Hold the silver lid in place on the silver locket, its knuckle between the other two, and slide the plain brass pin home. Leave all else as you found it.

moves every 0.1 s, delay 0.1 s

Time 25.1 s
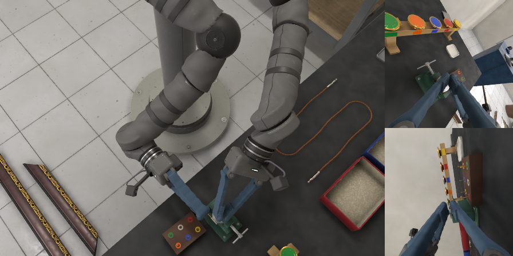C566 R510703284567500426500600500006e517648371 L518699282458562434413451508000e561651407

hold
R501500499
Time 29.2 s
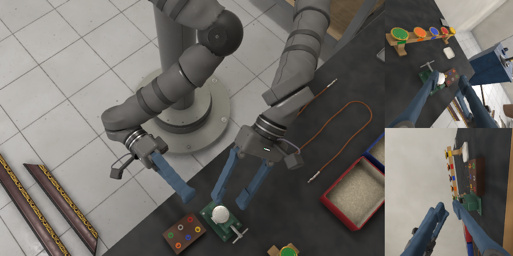C566 R501695293568500426500600500020e518646371 L522685289458562433414450508050e575651412

hold
hold
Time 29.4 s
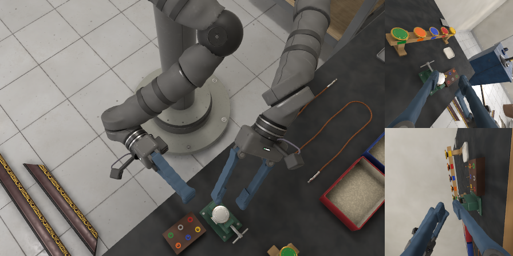C566 R501695293568500426500600500020e518646371 L522685289458562433414450508050e575651412

L500499500
hold
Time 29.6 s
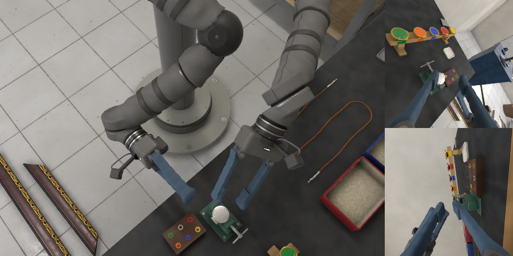C566 R501695293568500426500600500020e518646371 L522685289458562433414450508050e575651412

hold
hold
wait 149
done
